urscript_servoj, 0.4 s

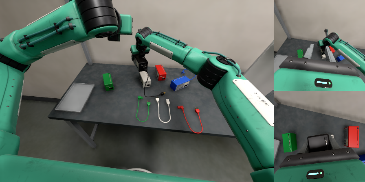R joints 88 1 -84 51 71 -66 -152, 821 79 204, 45 21 -87, 43 -91 0, 60. L joints 95 35 -65 125 44 -102 73, 590 120 459, 89 -1 -45, -1 -100 0, 42. Torso joints 627. Camera 136 10 617, 67 7 -74, 11 -99 0
servoj([1.5283, 0.0179, -1.4746, 0.8985, 1.2423, -1.1482, -2.6593]) # right
rq_move(116) # right
servoj([1.6503, 0.6155, -1.1348, 2.1866, 0.7648, -1.7802, 1.2793]) # left
rq_move(158) # left
set_torso([0.627])

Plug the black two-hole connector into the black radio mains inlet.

servoj([1.4463, -0.0834, -1.5102, 0.8371, 1.1673, -1.0861, -2.5937]) # right
rq_move(140) # right
servoj([1.6505, 0.6142, -1.1349, 2.1855, 0.7647, -1.7805, 1.2795]) # left
